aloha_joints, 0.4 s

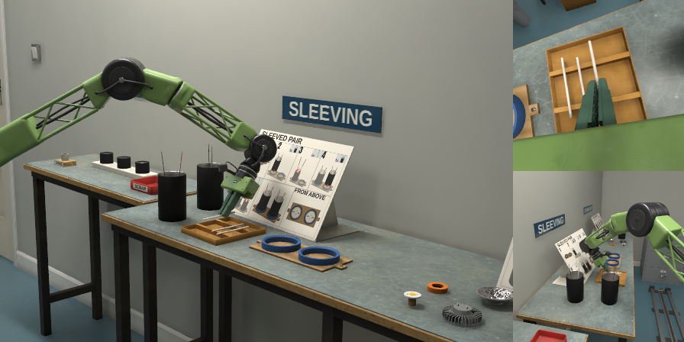R joints 4 55 68 -24 88 -32, 938 -157 43, -51 -37 -78, -58 81 0, 4. Torso joints 514. Base. Camera 835 -2252 627, 10 97 -21, 100 -10 1
[0.068, 0.968, 1.191, -0.413, 1.539, -0.559, 0.04, 0.514, 0.000, 0.000, 0.000]

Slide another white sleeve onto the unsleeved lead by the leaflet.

[0.067, 0.827, 1.257, -0.299, 1.413, -0.606, 0.00, 0.514, 0.000, 0.000, 0.000]
